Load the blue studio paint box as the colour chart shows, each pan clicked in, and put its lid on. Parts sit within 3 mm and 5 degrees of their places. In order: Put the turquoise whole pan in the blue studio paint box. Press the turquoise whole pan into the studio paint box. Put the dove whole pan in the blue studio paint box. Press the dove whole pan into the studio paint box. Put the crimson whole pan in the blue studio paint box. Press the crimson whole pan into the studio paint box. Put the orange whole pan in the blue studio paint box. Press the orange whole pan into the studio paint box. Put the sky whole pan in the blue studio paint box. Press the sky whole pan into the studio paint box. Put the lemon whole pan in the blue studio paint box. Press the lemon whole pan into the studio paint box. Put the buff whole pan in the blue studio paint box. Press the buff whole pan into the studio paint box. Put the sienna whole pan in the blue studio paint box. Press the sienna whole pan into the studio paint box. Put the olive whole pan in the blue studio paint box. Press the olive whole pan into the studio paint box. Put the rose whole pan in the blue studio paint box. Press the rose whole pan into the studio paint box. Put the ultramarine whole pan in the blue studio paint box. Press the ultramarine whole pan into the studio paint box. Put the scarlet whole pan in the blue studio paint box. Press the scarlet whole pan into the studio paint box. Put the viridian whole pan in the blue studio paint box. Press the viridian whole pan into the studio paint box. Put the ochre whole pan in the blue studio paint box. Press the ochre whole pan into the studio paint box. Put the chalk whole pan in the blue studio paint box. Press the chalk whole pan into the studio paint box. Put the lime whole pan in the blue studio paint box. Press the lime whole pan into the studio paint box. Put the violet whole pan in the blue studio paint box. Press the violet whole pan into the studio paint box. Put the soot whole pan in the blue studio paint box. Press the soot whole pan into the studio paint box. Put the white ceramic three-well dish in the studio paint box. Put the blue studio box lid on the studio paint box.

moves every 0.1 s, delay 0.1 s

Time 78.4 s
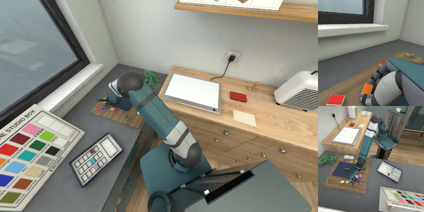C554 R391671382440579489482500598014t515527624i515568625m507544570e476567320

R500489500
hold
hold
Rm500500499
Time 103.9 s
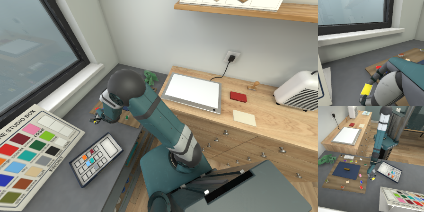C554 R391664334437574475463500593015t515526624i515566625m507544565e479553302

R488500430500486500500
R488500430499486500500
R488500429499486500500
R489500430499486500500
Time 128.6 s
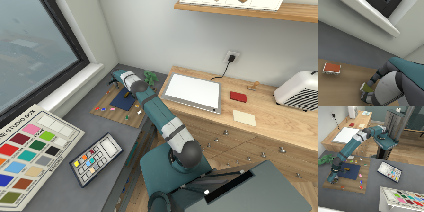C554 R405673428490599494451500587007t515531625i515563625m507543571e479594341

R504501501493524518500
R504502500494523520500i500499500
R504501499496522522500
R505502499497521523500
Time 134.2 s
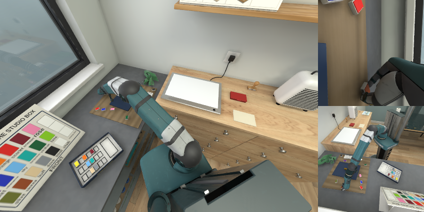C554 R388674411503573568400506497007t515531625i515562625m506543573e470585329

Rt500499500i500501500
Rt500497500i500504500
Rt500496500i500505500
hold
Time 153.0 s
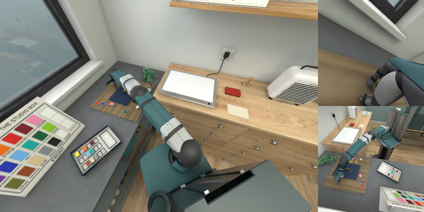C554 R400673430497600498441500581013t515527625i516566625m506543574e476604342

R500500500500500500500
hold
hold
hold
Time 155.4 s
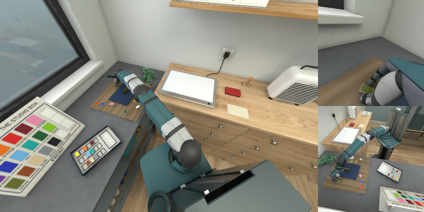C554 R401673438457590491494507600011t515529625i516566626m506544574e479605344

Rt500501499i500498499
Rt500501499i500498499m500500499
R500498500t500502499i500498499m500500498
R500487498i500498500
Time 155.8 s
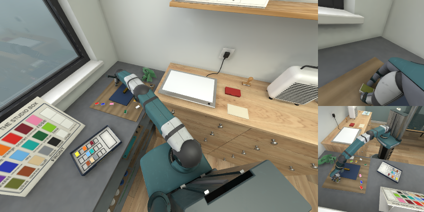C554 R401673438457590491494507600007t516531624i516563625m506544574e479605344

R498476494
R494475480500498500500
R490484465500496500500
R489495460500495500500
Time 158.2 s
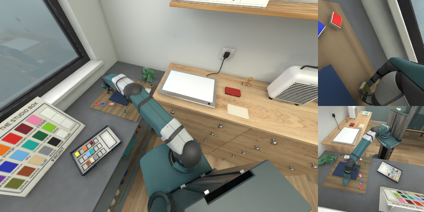C554 R394673418516590540403506524007t515532624i516563625m506544573e472591334

R502503495524479496500
R502503496526481498500
R502503496525483499500t500501500
R501502497517490499500i500499500
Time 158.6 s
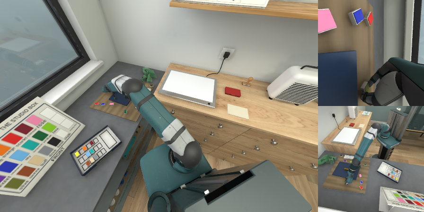C554 R395673418505573568400506501007t515532624i516563625m506544573e473584332

Rt500499500i500501500
Rt500497500i500504500
R500500501500500500500t500496500
hold
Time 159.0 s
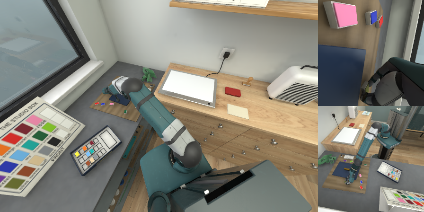C554 R395673417501565576400507496010t515529624i516565625m506544573e473583331

Rm500500501
R501500500t500499500
Rt500499500
Rm500500501
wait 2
R499494502489506500500t500492500i499508500
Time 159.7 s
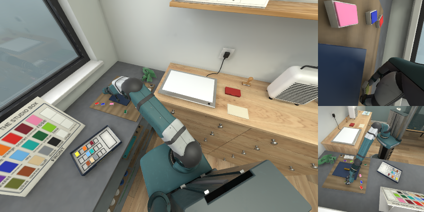C554 R395673417501565576400507496013t515527624i516567625m506544574e473583331

R498488503478513501500
R498486504473518502500
R499491503475520503500
R500493503477522505500i500501500
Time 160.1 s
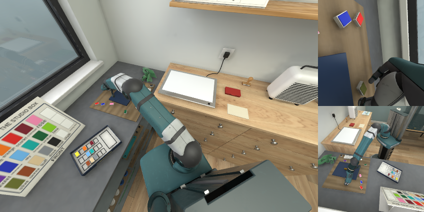C554 R395670418512584553401506513024t515519624i515574625m506544574e473585332

R501495503479524507500
R502495503481525508500
R502497503482526509500
R502498503484526510500
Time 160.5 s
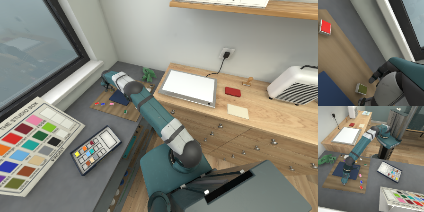C554 R395669418516596522410505544025t515519624i515575625m506544574e473591335

R503497502486527512500
R504497501487527513500
R505497501489527514500
R505499501490527515500
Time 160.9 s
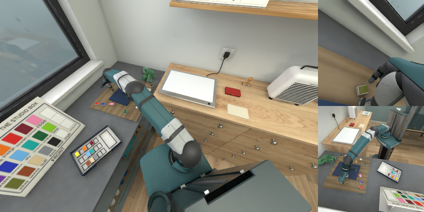C554 R396668417503600498432503573025t515519624i515575625m506544574e474592336

R505499501491526516500
R506499499492525517500
R506499499493525519500
R506499498494524521500
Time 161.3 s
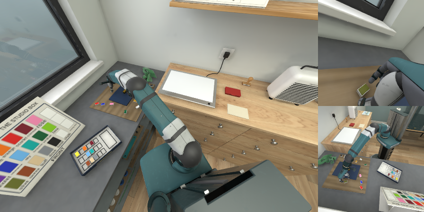C554 R397667417477597489463501593025t515519624i515575625m506544574e477586336

R506501498495523522500
R506501498497521524500
R506502498498518524500
R504501498499511516500
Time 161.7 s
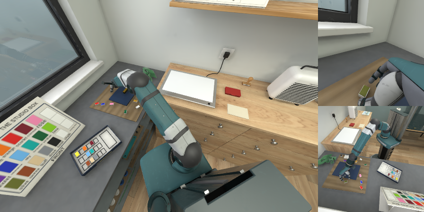C554 R398667416444583496493500600025t515519624i515575625m506544574e480578334

R502501499500504507500
hold
R500500500500500500500
R499501501
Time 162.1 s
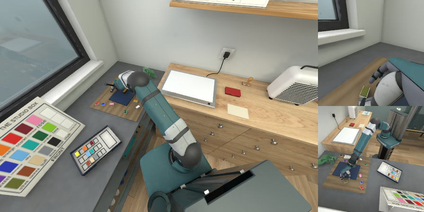C554 R398667416436577500500500600025t515519624i515575625m506544574e480577333

R495506505500498497500
R492512508500497496500
R493516507500498497500
R497516503
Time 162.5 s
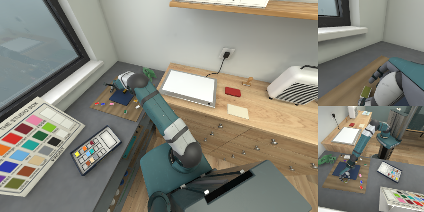C554 R396671418439579498497500600025t515519624i515575625m506544574e479582335

R500509501
R500504500
hold
Rt500505500i500495500
hold
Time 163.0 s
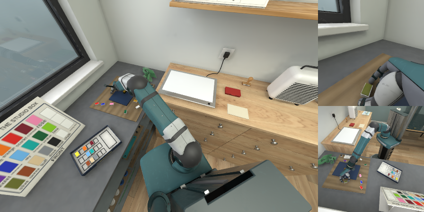C554 R396674419439579498497500600025t515519624i515575625m506544574e478584336

Ri500494500
Rt500504500i500494500
Rt500504500
Rt500504500
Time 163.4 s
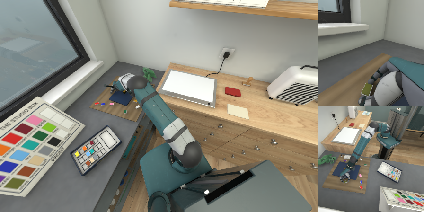C554 R396674419439579498497500600019t516523624i515569626m506544574e478584336

Rt499501500i500497500
Rt500503499i501494499m500500498
R501499500m500500497
R501494500t500505499i501493498m500500497
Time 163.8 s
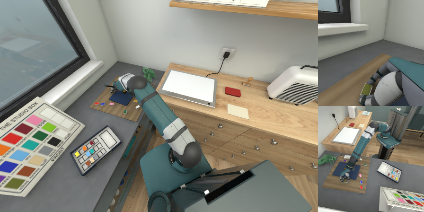C554 R396674419439579498497500600015t516525624i516566626m506544573e478584336

R500487500i500495499m500500497
R500482500m500500497
R500483500
R500489500
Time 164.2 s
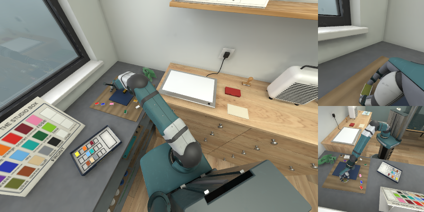C554 R396668419439579499497500600015t515525624i515566626m507544569e479580334

R500496500
hold
hold
R500494489500499500500
R500490475500498500500
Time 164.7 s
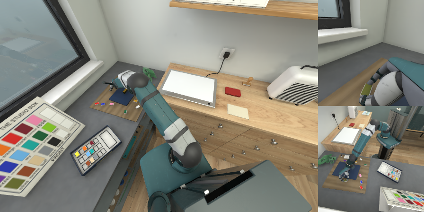C554 R396667418439579498497500600015t515525624i515566626m507544569e479578333

R500491455500496501500
R499496441500495501500
R499499432500493502500
R499500428499493502500
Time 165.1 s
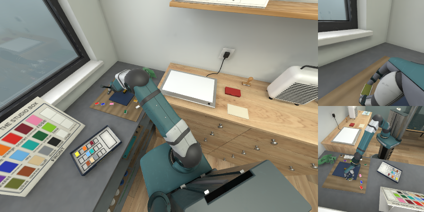C554 R396664403438579496493500600015t515525624i515566626m507544569e480569327

R499501427499492501500t501506499i501494499m500500499
R498501427499492501500m500500498
R498500427499491502500t501507499i501493498
R498500427499491502500m500501498
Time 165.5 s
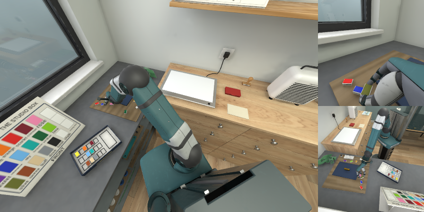C554 R396664374437577489482500598015t516525624i515566626m507544568e481559316

R498501427499490502500m500501498
R497501426499489502500
R497500426499489502500
R497500426499488502500
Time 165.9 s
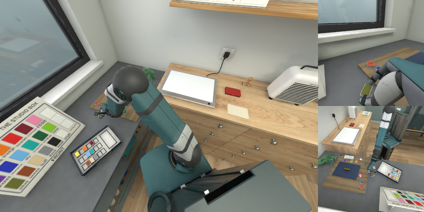C554 R396664346437575480469499595015t516525624i515565625m507545565e481553305

R498501426499488502500
R498501426498487501500
R497500426498487501500
R497500426498486502500
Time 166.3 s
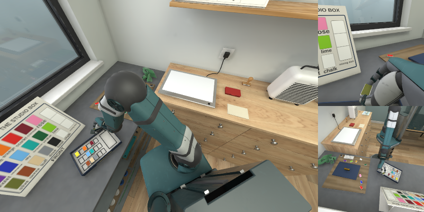C554 R396664313440573468452500588015t516525625i515565625m507545565e480549292

R497501425498486502500
R498502427498486502500
R498503435498487502500
R499505446498489502500
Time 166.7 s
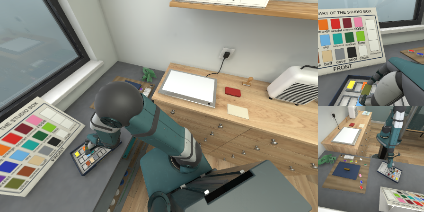C554 R396664285445571456437500578015t516525625i515565625m507545565e478549282

R499511461499492501500
R499516475499495500500
R499512487t500506499i501494499m500500499
R500505495t499505499i500496499m500499500
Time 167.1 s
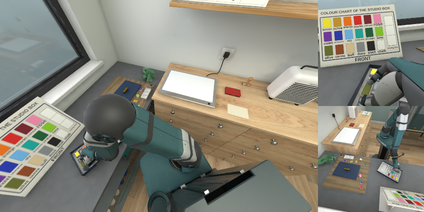C554 R395668272449570450430500572015t516525625i515565625m507545565e475551278

Rm500499502
Rt500505499
R500501499
R500505499501499500500
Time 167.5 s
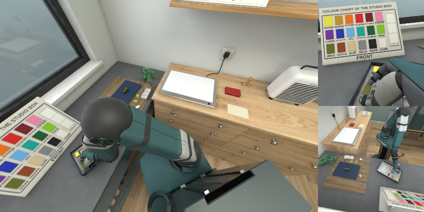C554 R395669271449570449430500571015t515525624i515566625m507544567e473552277

R500508500501499499500
R500509500
R500507500
R500504500
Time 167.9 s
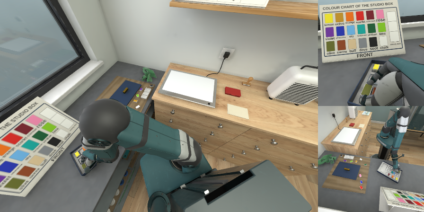C554 R395673270450571450429500571015t515525624i515566625m507544567e471554277

hold
hold
Ri501493499m500500501
Rt499503499i501495499
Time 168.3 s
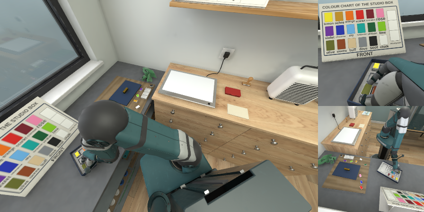C554 R395673270450571450429500571014t516526624i515567625m507544567e471555277

Rt500501500i500498500m499500500
R500500501t500499500i500501500m500500499
Rt500496500i500503500
Ri500503500
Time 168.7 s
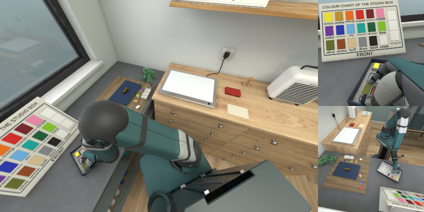C554 R395673270450571450429500571015t517526624i515568626m506544567e471554277

hold
Rt500496500
hold
Rt499495501
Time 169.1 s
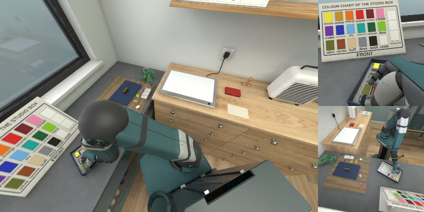C554 R395673271450571450429500571017t517525624i515571626m507544567e471554277

Rt499494501
R501498500
R502491499500499497500t499494501
R504484496501499494500t499493501
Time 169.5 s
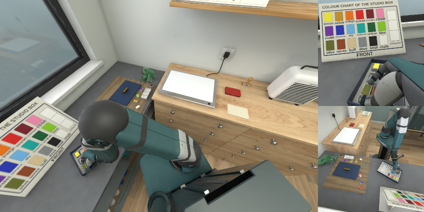C554 R395673270450571450429500571018t517524624i515571626m507544567e471554277

R508484491501497486500t499494500
R510491487501496481500t499496500
R507498490501497485500t500502500i500501500m500500503
R503504496t499504500m500500505
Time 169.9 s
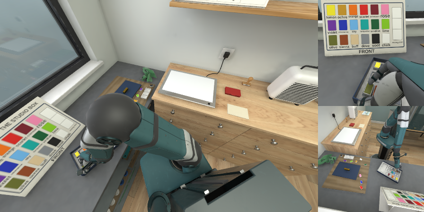C554 R399668267467579449428514568024t516518625i515571626m507544567e481547276

R500507500m500500506
R499508501t499503500m500500502
R499510500i500501500m499500502
R500512500m499500502
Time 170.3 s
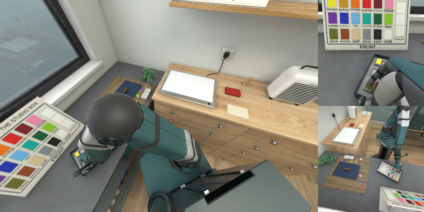C554 R399669267469580449428515568019t515522625i516569625m507543572e479547276

R500511499i498505500
Ri498507501m500500501
Ri497508501
Ri497510502
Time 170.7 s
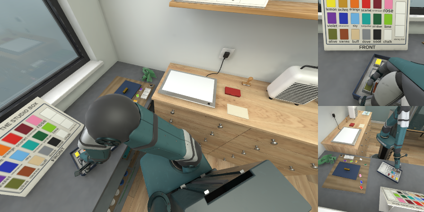C554 R398670267468580449428514568017t515522625i517566624m506543574e478548276

R502507498i496511502
R502496500501499497500i496512502
R501484507503498495500t500496500i495517502
R500479525509494492500i496516501
R499482544515490489500i500502500m500500501
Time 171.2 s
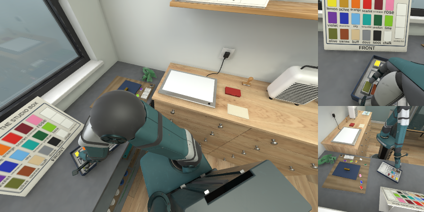C554 R399666270473583452427515567025t515521625i513579626m506543574e482546277

R499490558519487488500i502494500
R499495566519485488500
R501497569519485490500
R502498571518485492500
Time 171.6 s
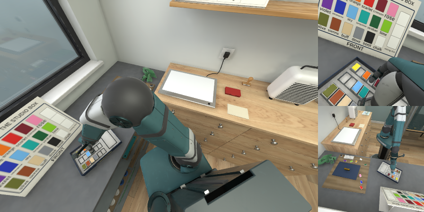C554 R399663297497597474416512553026t515519625i515576626m506543574e485544285

R502499571518485494500i500499499
R503500571518484495500
R503500570518484496500
R504501570519484496500
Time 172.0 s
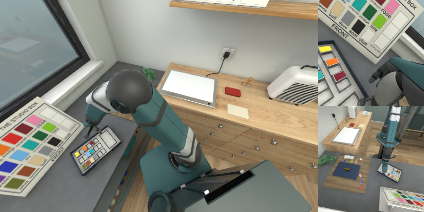C554 R401663322507600496408508538025t515519625i515575625m506543574e484546292

R504501570520483497500
R505501570522483498500
R506501569524482499500
R506502566526483500500
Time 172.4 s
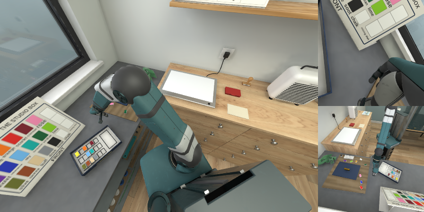C554 R402663351508596526402504517026t515519625i515575625m506543574e483550302

R505503559528484501500
R505505551528486502500
R505509538524489502500
R504511526518493502500
